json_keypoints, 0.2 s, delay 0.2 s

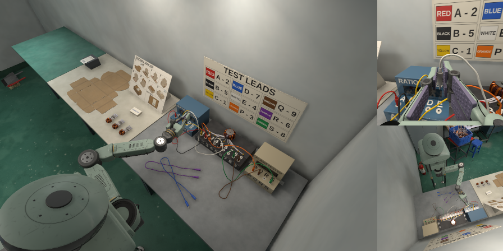R 829 215 210, 99 16 -1, 16 -99 -1, 10. Base. Camera 262 -396 1122, 44 46 -77, 69 -73 -4
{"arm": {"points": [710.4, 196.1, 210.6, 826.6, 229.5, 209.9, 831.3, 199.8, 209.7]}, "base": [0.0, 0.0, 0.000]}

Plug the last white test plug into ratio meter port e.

{"arm": {"points": [740.0, 224.6, 125.2, 860.0, 235.4, 124.5, 860.1, 215.4, 124.4]}, "base": [-0.1, 0.0, 0.000]}
